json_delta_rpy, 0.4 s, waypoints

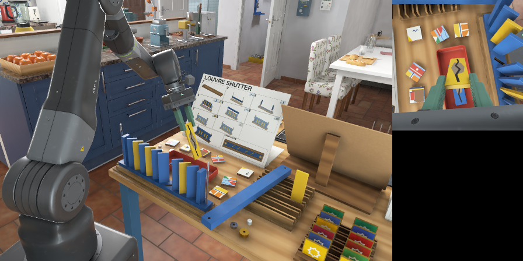R 567 -67 994, -14 -42 -90, -95 30 1, 35. Base. Camera -245 -451 1429, 82 35 -45, 41 -91 3

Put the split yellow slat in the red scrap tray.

{"arm": {"position": {"x": 10.2, "y": 4.2, "z": -78.2}, "rotation": {"roll": -2.6, "pitch": 0.4, "yaw": 5.9}, "grip": 0.30}}
